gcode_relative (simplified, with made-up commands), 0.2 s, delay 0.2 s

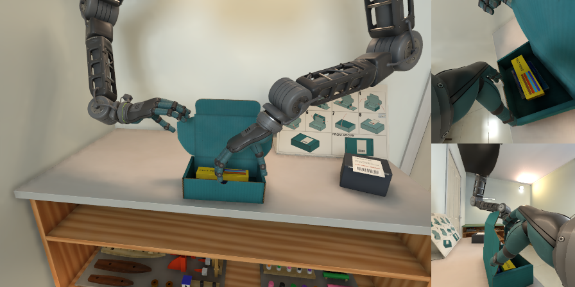R 56 -189 183, -27 81 -52, 48 58 66, 88, tips 15 -5 124, 21 99 125, 4 98 126, -13 99 122. L 166 9 87, 0 5 -100, -17 98 5, 96, tips 15 11 123, 21 -104 125, 4 -104 125, -13 -105 121. Base. Camera 738 14 387, -92 -12 -36, -14 99 2

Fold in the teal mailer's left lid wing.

T1 G91 G1 X0.1 Y9.5 Z0.3 A0.0 B0.0 C-0.4 S88.0
T2 G91 G1 X-0.4 Y-0.4 Z-6.0
